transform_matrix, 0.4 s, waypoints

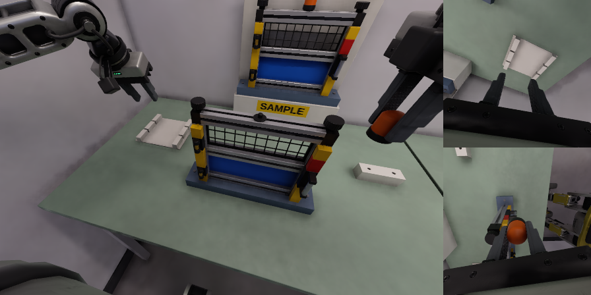R 366 -159 334, -1 0 -100, -98 -21 1, 30. L 487 340 246, 41 0 -91, -17 98 -7, 42. Base. Head 15 45. Camera 119 21 480, 68 18 -71, 26 -97 0
right matrix: 0.205 -0.979 -0.008 0.366 -0.979 -0.205 -0.002 -0.159 0.001 0.008 -1.000 0.334; gripper: 0.030
left matrix: -0.897 -0.171 0.407 0.487 -0.186 0.983 0.002 0.340 -0.400 -0.074 -0.913 0.246; gripper: 0.042
base: 0.000 0.000 0.000
head: 0.260 0.785

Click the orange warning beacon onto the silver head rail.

right matrix: 0.425 -0.905 0.000 0.410 -0.905 -0.425 0.006 -0.025 -0.006 -0.002 -1.000 0.332; gripper: 0.000
left matrix: -0.897 -0.170 0.407 0.487 -0.186 0.983 0.001 0.340 -0.400 -0.075 -0.913 0.246
